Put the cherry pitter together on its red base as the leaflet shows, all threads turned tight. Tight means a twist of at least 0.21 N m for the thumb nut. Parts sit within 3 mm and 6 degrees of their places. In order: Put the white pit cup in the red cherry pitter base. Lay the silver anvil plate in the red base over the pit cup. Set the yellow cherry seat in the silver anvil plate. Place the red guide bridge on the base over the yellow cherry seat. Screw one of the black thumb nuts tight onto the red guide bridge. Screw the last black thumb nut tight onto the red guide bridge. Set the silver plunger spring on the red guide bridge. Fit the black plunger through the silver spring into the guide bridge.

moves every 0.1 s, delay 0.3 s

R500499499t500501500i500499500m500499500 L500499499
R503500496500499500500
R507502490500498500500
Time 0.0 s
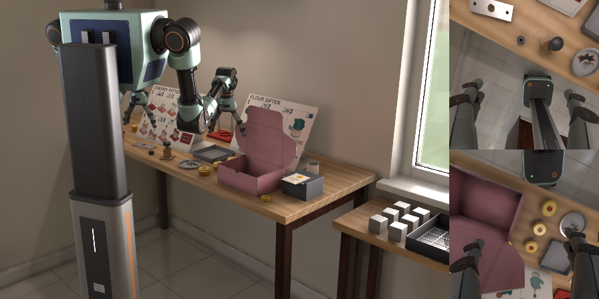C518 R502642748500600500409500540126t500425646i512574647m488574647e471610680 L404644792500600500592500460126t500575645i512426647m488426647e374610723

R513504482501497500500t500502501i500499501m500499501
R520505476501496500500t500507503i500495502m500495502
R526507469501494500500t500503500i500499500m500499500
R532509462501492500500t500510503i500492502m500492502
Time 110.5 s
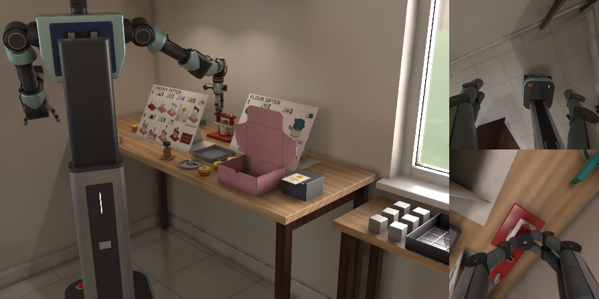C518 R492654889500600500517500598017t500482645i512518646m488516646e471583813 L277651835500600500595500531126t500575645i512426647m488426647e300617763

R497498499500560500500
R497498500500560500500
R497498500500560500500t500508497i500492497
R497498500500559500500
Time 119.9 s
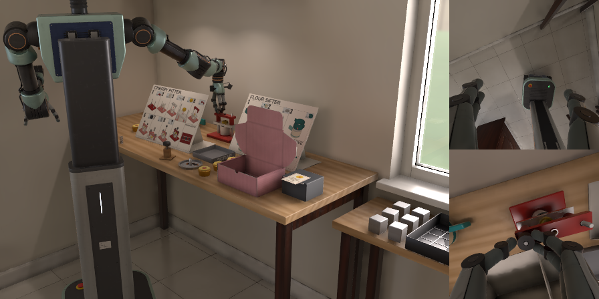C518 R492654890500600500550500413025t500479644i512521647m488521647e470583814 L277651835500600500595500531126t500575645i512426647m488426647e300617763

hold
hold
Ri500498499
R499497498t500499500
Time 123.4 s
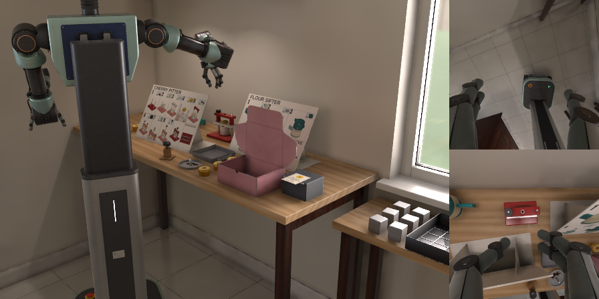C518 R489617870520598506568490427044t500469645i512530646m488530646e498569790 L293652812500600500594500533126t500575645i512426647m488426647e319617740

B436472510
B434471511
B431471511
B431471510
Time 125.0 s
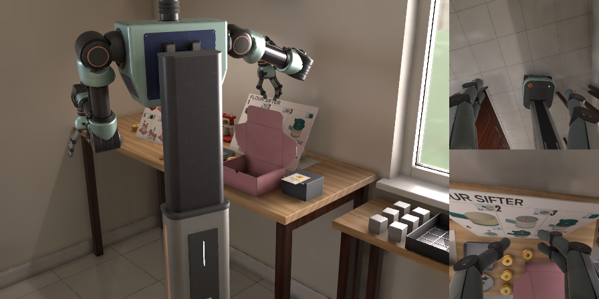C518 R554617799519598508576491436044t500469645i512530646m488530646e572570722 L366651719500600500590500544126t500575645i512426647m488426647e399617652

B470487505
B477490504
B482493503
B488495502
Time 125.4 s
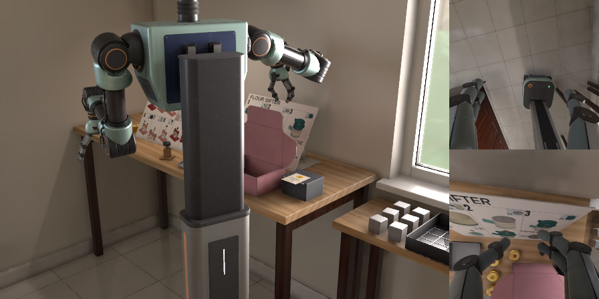C518 R566617789519598509577491437044t500469645i512530646m488530646e585570711 L379651705500600500589500546126t500575645i512426647m488426647e414617638

hold
hold
hold
hold
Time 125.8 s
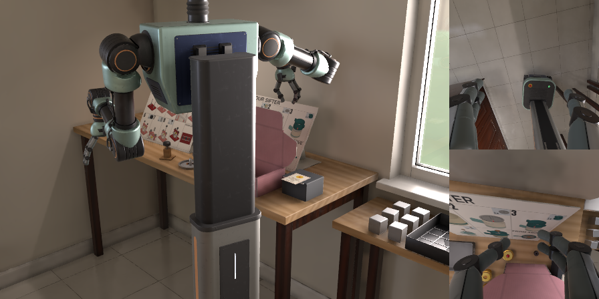C518 R571617784519598509578490438044t500469645i512530646m488530646e591570707 L385651698500600500589500546126t500575645i512426647m488426647e420617631

hold
hold
hold
hold
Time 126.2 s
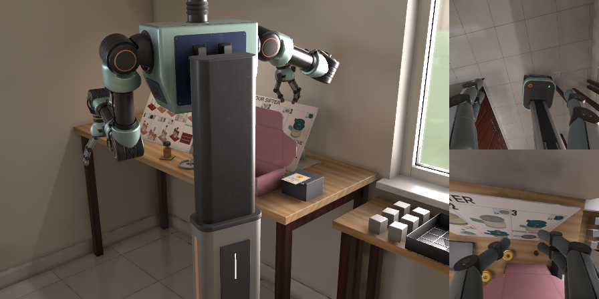C518 R570617785519598509578490438044t500469645i512530646m488530646e591570707 L385652699500600500589500547126t500575645i512426647m488426647e421617631

hold
hold
hold
R499504494
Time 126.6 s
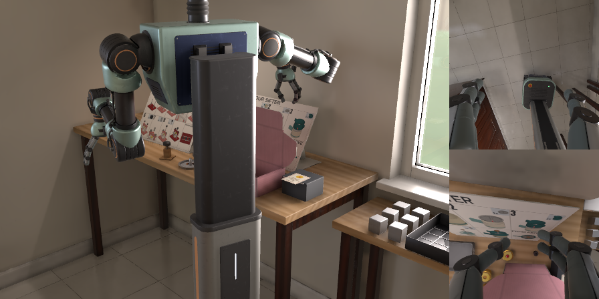C518 R571617784519598509578490438044t500469645i512530646m488530646e592569706 L385651698500600500589500546126t500575645i512426647m488426647e421617631

R498511489499499501500
R496518484498499502500
R495523481498499503500
R493531476497498503500
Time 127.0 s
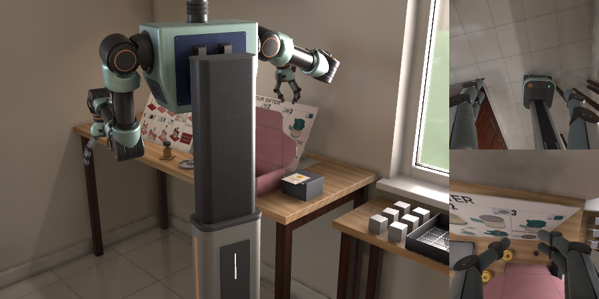C518 R571618784519598509578490438044t500469645i512530646m488530646e592569706 L385651698500600500589500546126t500575645i512426647m488426647e421617631

R492536473497497503500
R492540470498497504500
R493540469498497504500
R493537470498498503500
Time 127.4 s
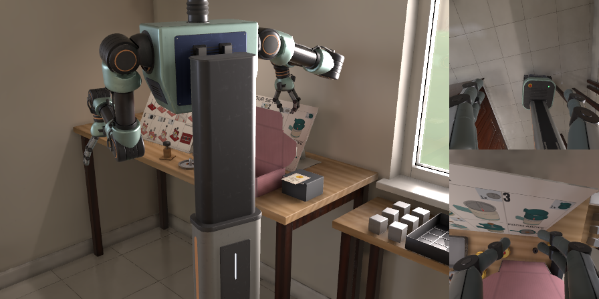C518 R569627778516598506579491439044t500469645i512530646m488530646e596566702 L385651698500600500589500546126t500575645i512426647m488426647e421617631

R493537469498498503500
R495533470499497504500
R497531471499497504500
R497528472499497504500
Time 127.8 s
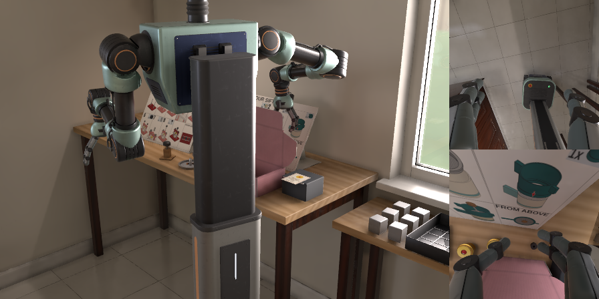C518 R565646764511599503582493443044t500469645i512530646m488530646e599566697 L385651698500600500589500546126t500575645i512426647m488426647e421617631

R496528473499497503500
R497526474499498503500
R497524476499499503500
R498521479499499502500
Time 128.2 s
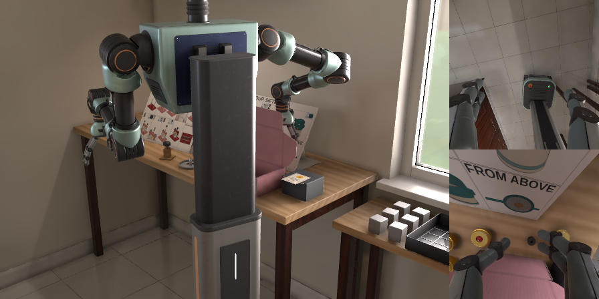C518 R563660752505600502585496447044t500469645i512530646m488530646e601568692 L385651698500600500589500546126t500575645i512426647m488426647e421617631

R498518482500499502500
R498513486500499501500
R498508490500499501500
R499504494
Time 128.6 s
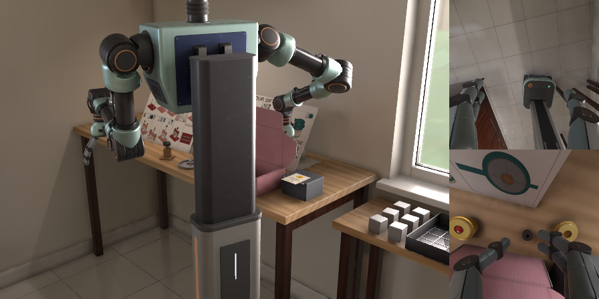C518 R562671743501600500586499449044t500469645i512530646m488530646e601575685 L385651698500600500589500546126t500575645i512426647m488426647e421617631

hold
hold
hold
hold
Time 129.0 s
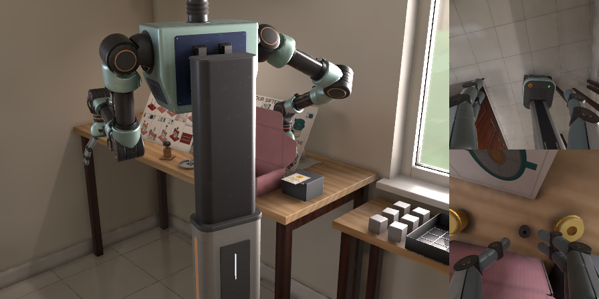C518 R561675739500600500587500450044t500469645i512530646m488530646e600578681 L385651698500600500589500546126t500575645i512426647m488426647e421617631

hold
R499503499
R499507499
R499512499
R498515499
R498516499500500499500
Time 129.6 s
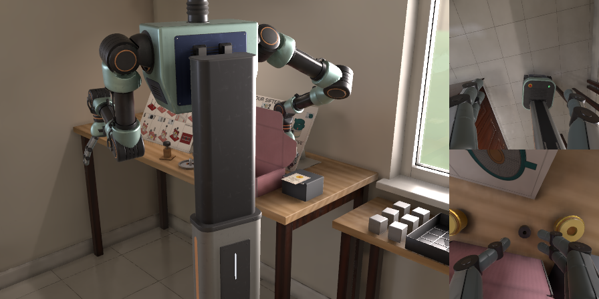C518 R561676739500600500587500450044t500469645i512530646m488530646e600579681 L385651698500600500589500546126t500575645i512426647m488426647e421617631

R499516498
R499513498
R500508498500500500500
R500503499
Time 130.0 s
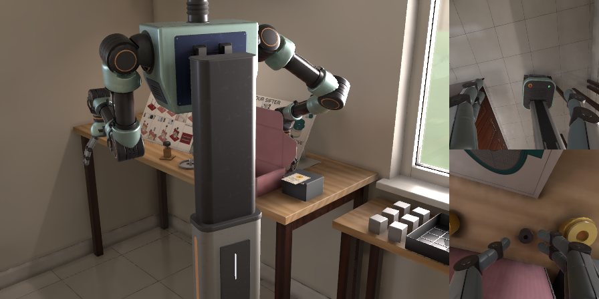C518 R561682739500600500587500450044t500469645i512530646m488530646e595588677 L385651698500600500589500546126t500575645i512426647m488426647e421617631

hold
hold
hold
R500499499
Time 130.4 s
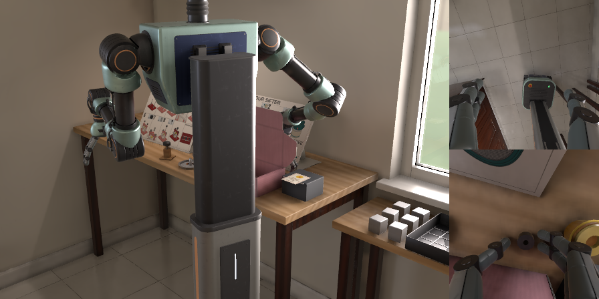C518 R561687739500600499587500450044t500469645i512530646m488530646e592592675 L385651698500600500589500546126t500575645i512426647m488426647e421617631

Rt500503500i500496500m500496500
Rt500511500i500488500m500488500
Rt500511500
Rt500511500i500494500m500494500
Rt500506499i500495499m500495499
Rt500499500i500497500m500497500
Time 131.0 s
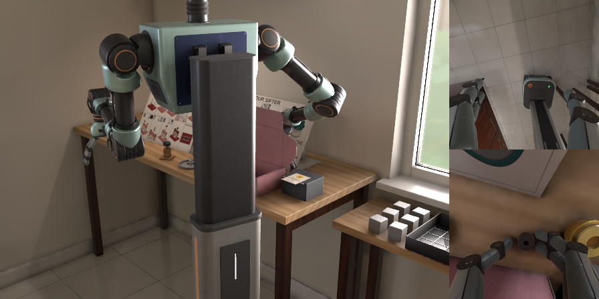C518 R561687739500600500587500450031t500475645i512523647m488523647e592593675 L385651698500600500589500546126t500575645i512426647m488426647e421617631

Rt500506498i500494498m500494498
Rt500515494i500489496m500489496
R499498499t500522490i500486494m500485494
R500493499t500518492m500487495
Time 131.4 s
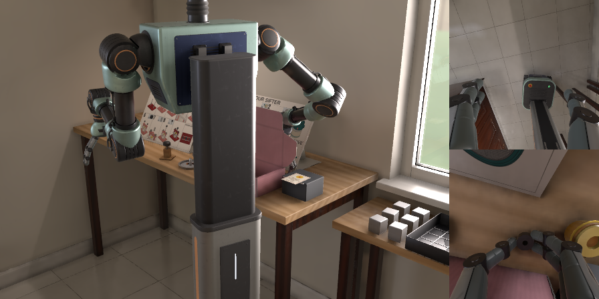C518 R561687739500600500587500450022t500480645i512518647m488518647e592593675 L385651698500600500589500546126t500575645i512426647m488426647e421617631

R500486500500499500500t500516493i500486495m500488496
R500479503500494500500t500515494m500489496
R500472508500488500500
R501467516500478500500i500487495m500489496
